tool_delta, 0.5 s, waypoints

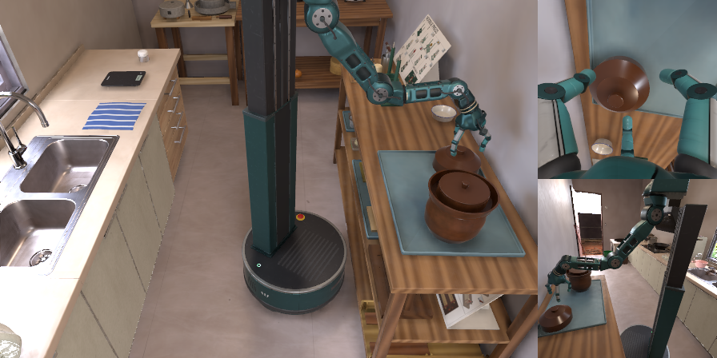R 711 962 1272, 7 100 -3, -91 8 41, 103, tips 0 -59 152, 52 30 153, -52 30 153. Base. Camera 1127, -2 66 75, 100 3 0

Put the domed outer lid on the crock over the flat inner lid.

R434506533501499477501t500500500i500500500m499500500 B500500500
